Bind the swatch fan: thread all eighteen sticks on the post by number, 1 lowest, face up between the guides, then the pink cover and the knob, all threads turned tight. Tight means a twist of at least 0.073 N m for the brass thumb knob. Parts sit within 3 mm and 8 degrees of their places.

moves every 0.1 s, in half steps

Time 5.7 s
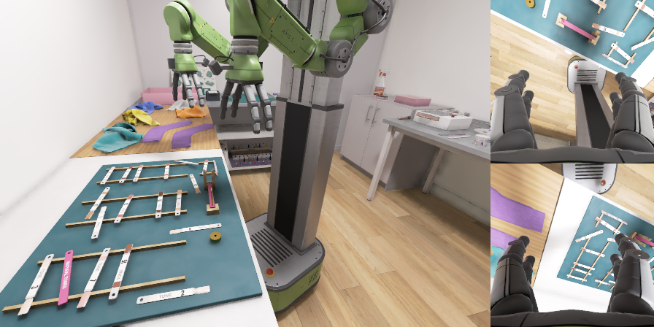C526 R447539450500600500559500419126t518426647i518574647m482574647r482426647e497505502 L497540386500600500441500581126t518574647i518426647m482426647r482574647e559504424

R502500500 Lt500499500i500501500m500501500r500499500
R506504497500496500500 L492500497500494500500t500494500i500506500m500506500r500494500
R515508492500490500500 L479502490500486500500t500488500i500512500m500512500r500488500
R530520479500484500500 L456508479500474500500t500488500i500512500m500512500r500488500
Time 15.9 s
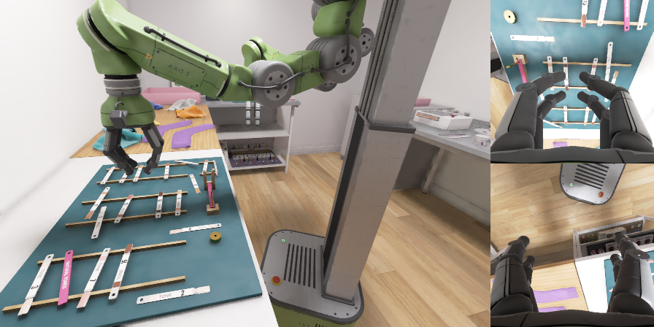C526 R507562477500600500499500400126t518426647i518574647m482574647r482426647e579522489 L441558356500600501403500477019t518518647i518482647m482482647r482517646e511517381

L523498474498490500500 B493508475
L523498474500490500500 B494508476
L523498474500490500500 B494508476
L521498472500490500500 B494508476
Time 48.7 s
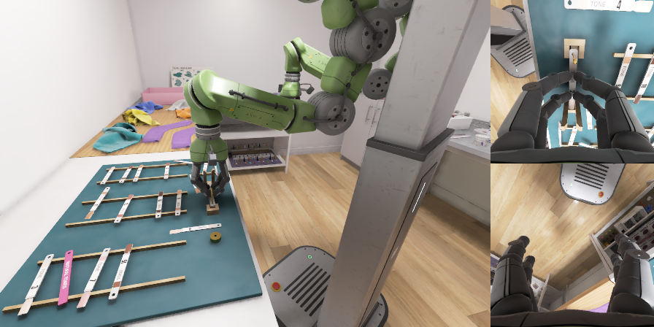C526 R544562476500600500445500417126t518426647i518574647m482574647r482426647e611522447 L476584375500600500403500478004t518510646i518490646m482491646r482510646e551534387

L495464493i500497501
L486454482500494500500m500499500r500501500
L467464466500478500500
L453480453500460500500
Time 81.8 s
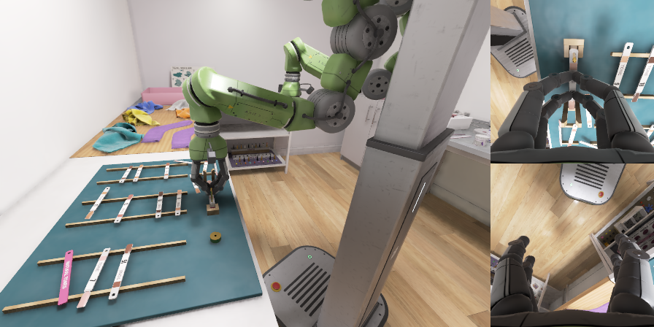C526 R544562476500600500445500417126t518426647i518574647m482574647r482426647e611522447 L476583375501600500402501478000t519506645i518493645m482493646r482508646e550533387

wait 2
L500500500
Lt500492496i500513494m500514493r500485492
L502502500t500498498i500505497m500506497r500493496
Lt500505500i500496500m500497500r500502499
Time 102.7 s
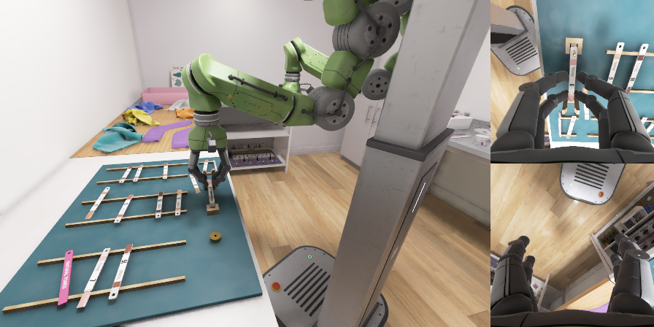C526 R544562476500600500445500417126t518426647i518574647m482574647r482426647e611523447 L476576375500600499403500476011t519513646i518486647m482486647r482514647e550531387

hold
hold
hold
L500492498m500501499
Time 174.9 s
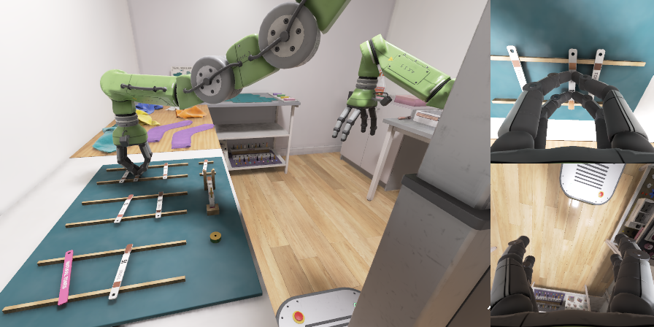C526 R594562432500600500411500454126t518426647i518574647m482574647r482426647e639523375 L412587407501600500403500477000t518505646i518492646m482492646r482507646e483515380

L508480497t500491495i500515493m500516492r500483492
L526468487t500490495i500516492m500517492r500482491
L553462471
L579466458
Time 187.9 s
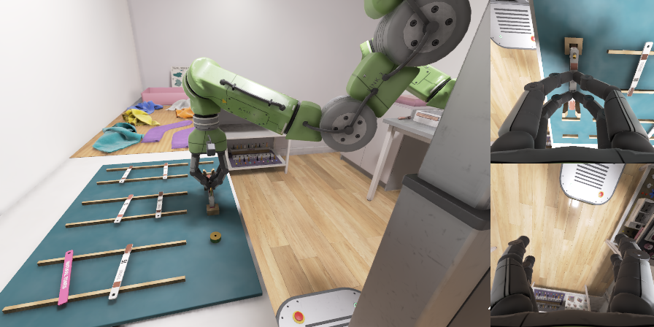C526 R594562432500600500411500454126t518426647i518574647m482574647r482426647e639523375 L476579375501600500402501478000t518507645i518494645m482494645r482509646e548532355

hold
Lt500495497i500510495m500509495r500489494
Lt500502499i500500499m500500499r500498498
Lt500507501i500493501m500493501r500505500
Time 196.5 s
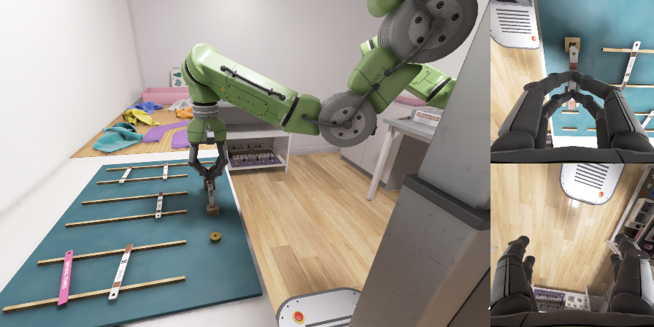C526 R594562432500600500411500454126t518426647i518574647m482574647r482426647e639523375 L475573376500600500403500477000t518506645i518493646m482493646r482508646e547530356

L502512500
L500520500
L500526498
L500520498
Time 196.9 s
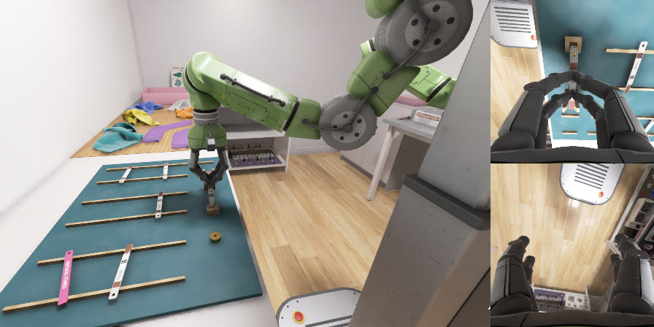C526 R594562432500600500411500454126t518426647i518574647m482574647r482426647e639523375 L476577376500600500403500477000t518506645i518493646m482493646r482508646e548531356

L500510500
hold
L500500498
hold
hold
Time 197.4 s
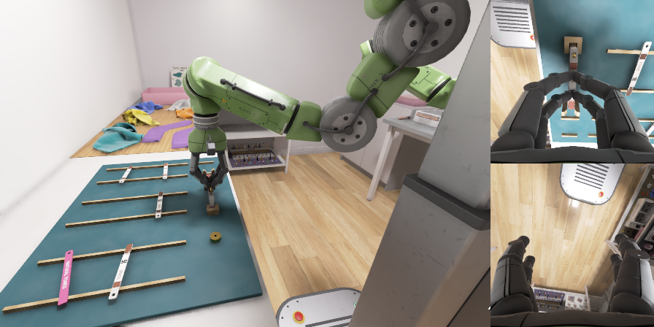C526 R594562432500600500411500454126t518426647i518574647m482574647r482426647e639523375 L476578376500600501403500477000t518506645i518493646m482493646r482508646e548532356

L500500500i500515493
L500502500t500495497i500510495m500511494r500488494
Lt500502500i500501499m500501498r500498498
L502498498t500507502i500494501m500495501r500505501
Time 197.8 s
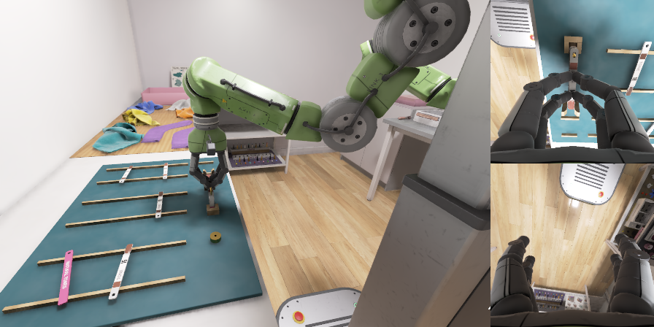C526 R594562432500600500411500454126t518426647i518574647m482574647r482426647e639523375 L475579376500600501403500477000t518507645i518493645m482492645r482508646e548532356

L502484498t500507502i500493501m500493501r500506501
L500470500r500506501
L500464500
L502468498t500501500m500499500r500501500
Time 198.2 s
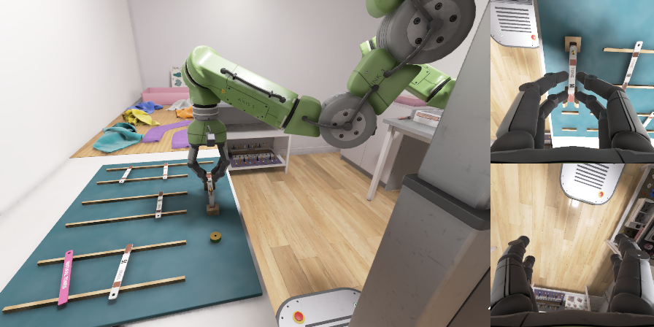C526 R594562432500600500411500454126t518426647i518574647m482574647r482426647e639523375 L476573376500600501403500477010t518513647i518487646m482486647r482514647e547530356

L502480498
hold
hold
hold
L496488504t500499500i500501500m500501500r500499500
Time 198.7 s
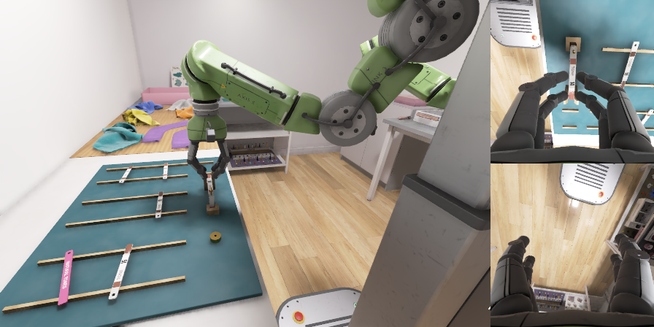C526 R594562432500600500411500454126t518426647i518574647m482574647r482426647e639523375 L476571376500600500403500477011t518513647i518486646m482486647r482514647e547529356

L489480509
L469490527
L447502549
L433514559
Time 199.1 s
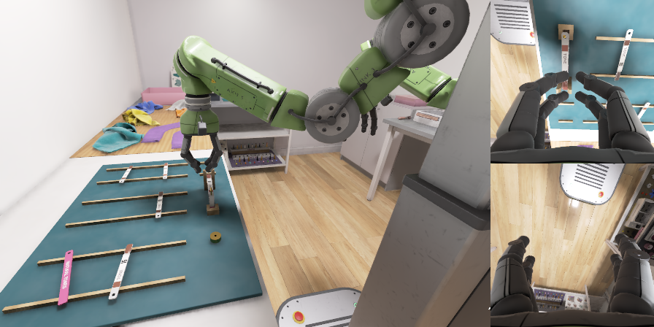C526 R594561432500600500411500454126t518426647i518574647m482574647r482426647e639523375 L469569382500600500403500477009t518512647i518487646m482487647r482513647e538529358

Re500502500 L429522561500498500500e424502530
L429524561
L429522561
L429522561
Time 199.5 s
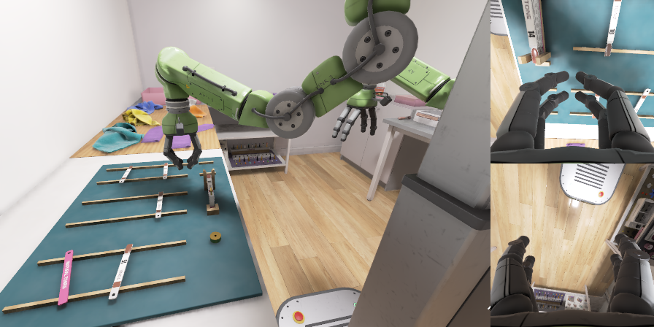C526 R594562432500600500411500454126t518426647i518574647m482574647r482426647e639524375 L453575395501600500403501476009t518512647i518487646m482487647r482513647e521529366

L431522561502498502500
L433522559
L438522554
L453522541
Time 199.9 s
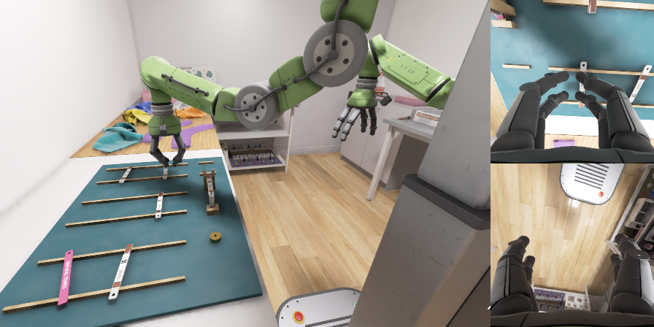C526 R594562432500600500411500454126t518426647i518574647m482574647r482426647e639524375 L438580408501600499403501475009t518512647i518487646m482487647r482513646e506527375

L469522529
L485518512
L498512502
L502508498
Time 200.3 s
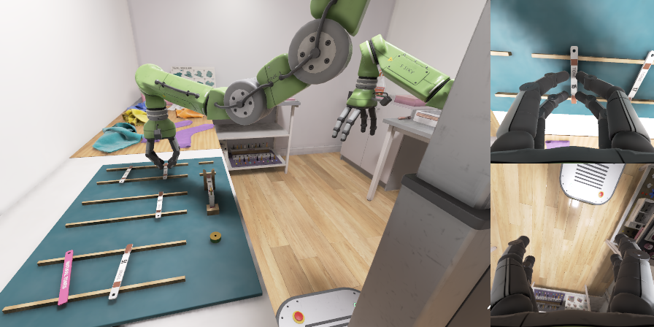C526 R594562432500600500411500454126t518426647i518574647m482574647r482426647e639524375 L434584412501600500403501475009t518512647i518487646m482487647r482513646e502526377

L502504498
hold
L502500498
hold
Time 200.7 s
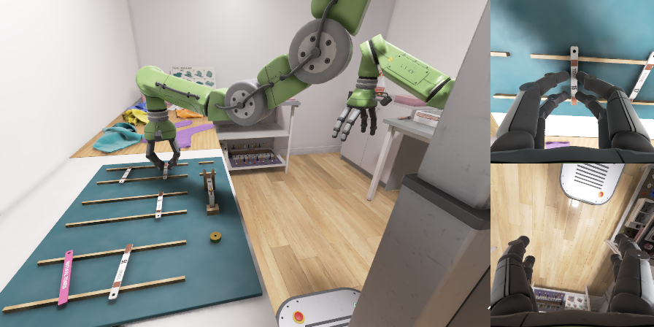C526 R594562432500600500411500454126t518426647i518574647m482574647r482426647e639524375 L434585412500600500403500475009t518512647i518487646m482487647r482513646e502526377

hold
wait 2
L502496498
hold
hold
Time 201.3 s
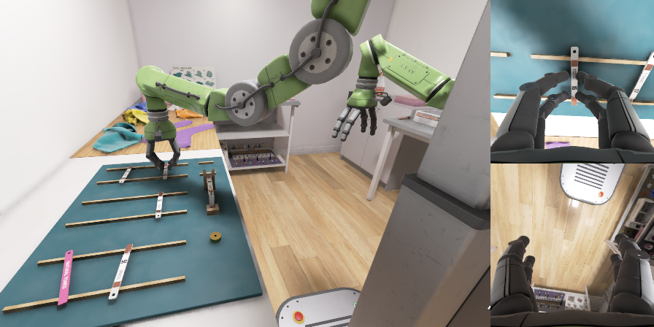C526 R594562432500600500411500454126t518426647i518574647m482574647r482426647e639524375 L434585412500600500403500475009t518512647i518487646m482487647r482513646e502526377

hold
L498502496500496500500
L496508496500494500500
L498512496
L500512498
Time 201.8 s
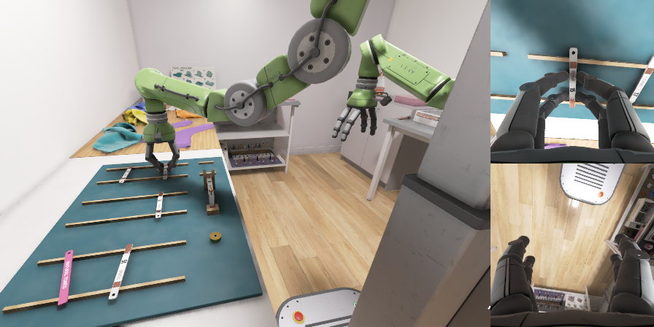C526 R594562432500600500411500454126t518426647i518574647m482574647r482426647e639524375 L433587411501600500404501473009t518512647i518487646m482487647r482513646e502526377

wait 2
L502498498
hold
Lt500497500i500502500m500503500r500497500
Lt500495500i500504500m500505500r500495500
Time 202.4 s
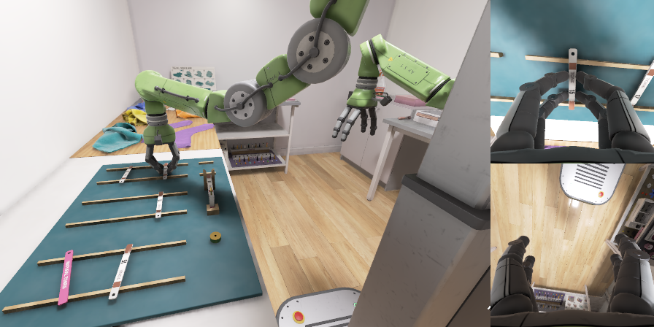C526 R594562432500600500411500454126t518426647i518574647m482574647r482426647e639524375 L433588411501600500404501473008t518512647i518487646m482487647r482512647e501527377

Lt500495500i500505500
Lt500499500i500505500m500505500r500495500
Lt500497498i500504498m500505498r500496498
Lt500494497i500508496m500509496r500492496
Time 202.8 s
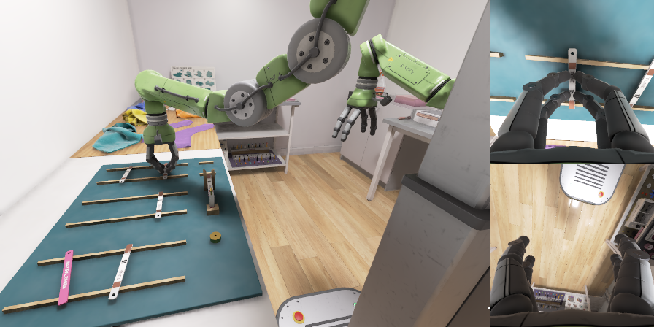C526 R594562432500600500411500454126t518426647i518574647m482574647r482426647e639524375 L433588411500600500404500473003t518509647i518490647m482491647r482509647e501527377

hold
Lt500494498i500508497m500509496r500491496
Lt500494498i500509497m500510496r500490496
Lt500493498i500510496m500511495r500488495
Lt500493497i500512495m500512494r500487494
L502498498t500492496i500513494m500514493r500486493
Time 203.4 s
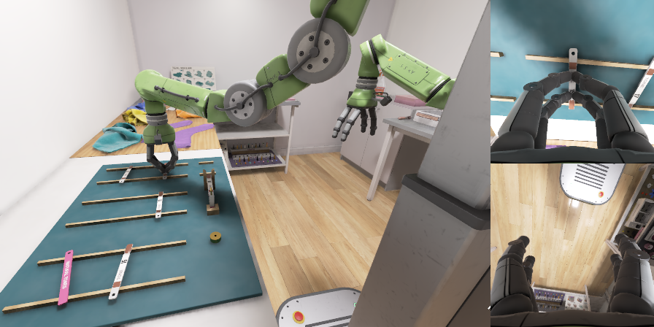C526 R594562432500600500411500454126t518426647i518574647m482574647r482426647e639524375 L433587411500600500404500473000t518505646i518493646m482493646r482508646e501526377

L504486498t500491495i500514493m500515492r500485492
L509472493t500490495i500515492m500516492r500483492
L527458477i500516492m500517492
L551454457
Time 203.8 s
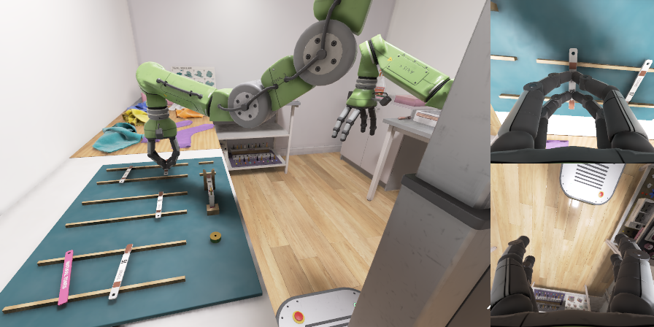C526 R594562432500600500411500454126t518426647i518574647m482574647r482426647e639524375 L436581408500600500404500473000t518505646i518493646m482493646r482508646e504527375

L566460445500502500500m500517491r500483491
L575470437500504500500
L577476436
L577478436498504498500
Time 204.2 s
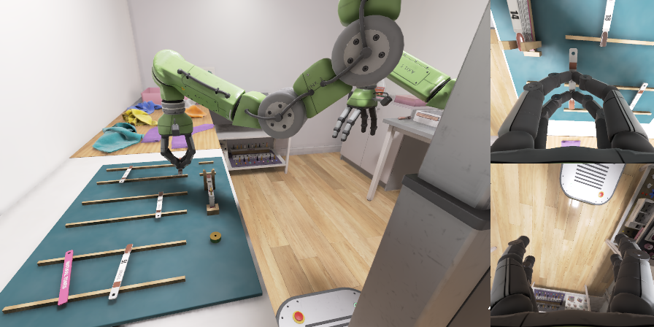C526 R594562432500600500411500454126t518426647i518574647m482574647r482426647e639524375 L452575395499600501403499475000t518505646i518493646m482493646r482508646e520530367

L575478433498504498500
L575478433498504498500
L575478435
L571482439498502498500
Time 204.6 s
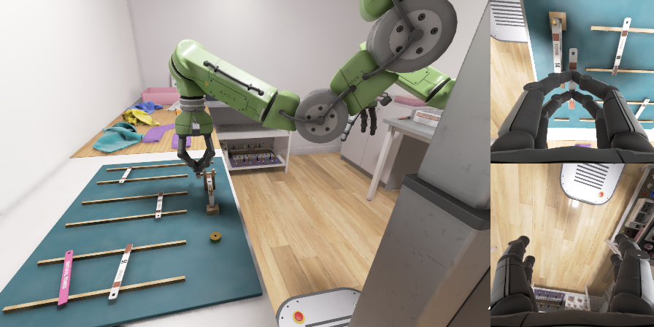C526 R594562432500600500411500454126t518426647i518574647m482574647r482426647e639524375 L468570382499600501403500477000t518505646i518493646m482493646r482508646e537529359

L557492452
L542502466498502498500
L522508480
L507510493
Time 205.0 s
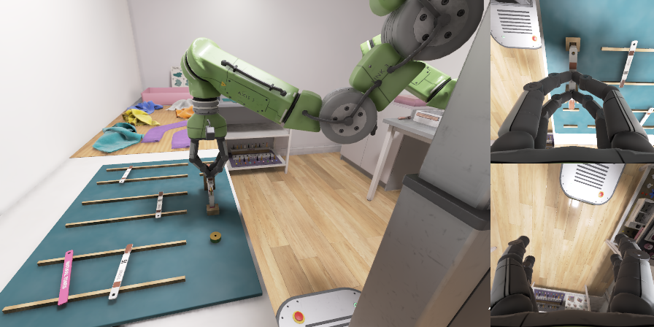C526 R594561432500600500411500454126t518426647i518574647m482574647r482426647e639524375 L476570375500600500402500478000t518505646i518493646m482493646r482508646e547528356

L500508500
L500506500
L500504498
L502502498
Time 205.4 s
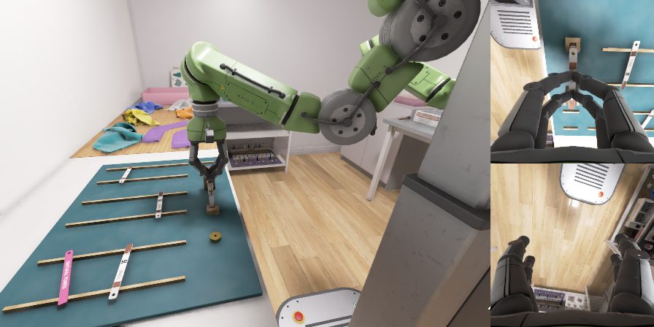C526 R594562432500600500411500454126t518426647i518574647m482574647r482426647e639524375 L476572375501600500402501478000t518505646i518493646m482493646r482508646e547528356

hold
hold
L500500500
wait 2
L500500500
L500502500
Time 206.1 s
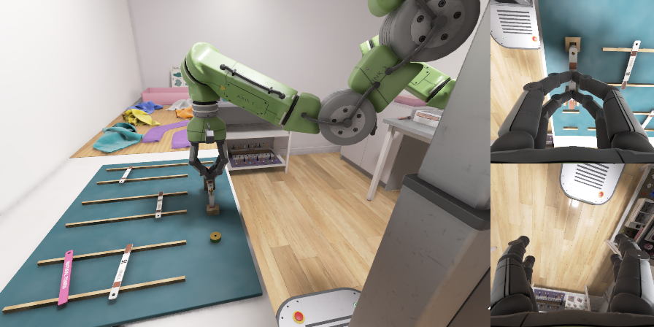C526 R594562432500600500411500454126t518426647i518574647m482574647r482426647e639524375 L475572376500600500402500478000t518505646i518493646m482493646r482508646e547529356

hold
L502504498
L500506498
L500510500
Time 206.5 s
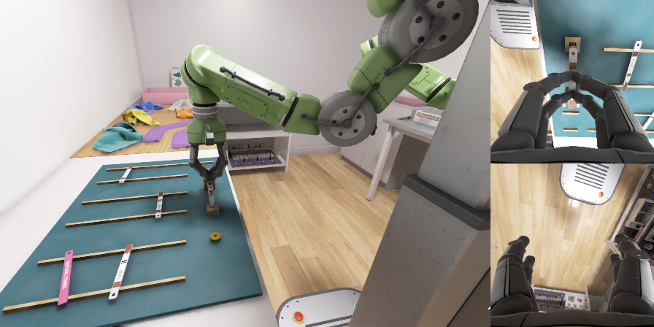C526 R594562432500600500411500454126t518426647i518574647m482574647r482426647e639524375 L475573376501600500402501478000t518505646i518493646m482493646r482508646e547529356

L500518500
L502524500
L502518498
L502510498
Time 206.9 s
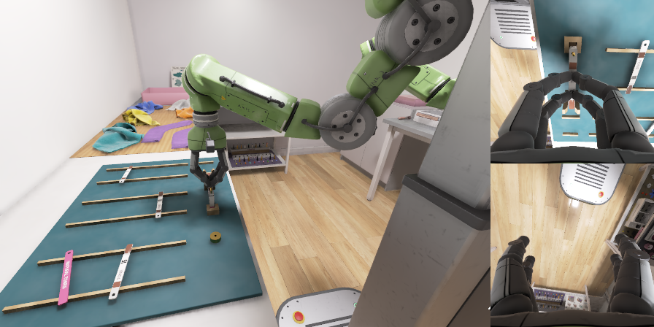C526 R594562432500600500411500454126t518426647i518574647m482574647r482426647e639524375 L476577376501600500402501478000t518505646i518493646m482493646r482508646e547531356

hold
hold
hold
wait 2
L500500500
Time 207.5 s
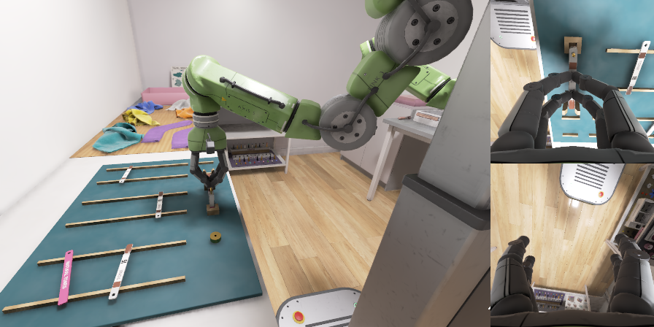C526 R594562432500600500411500454126t518426647i518574647m482574647r482426647e639524375 L476578376501600500402500478000t518505646i518493646m482493646r482508646e548531356

hold
L500500500
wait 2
L500502500t500491495i500514493m500515492r500485492
Lt500498498i500507497m500507496r500493496
Lt500505501i500498500m500498500r500502500
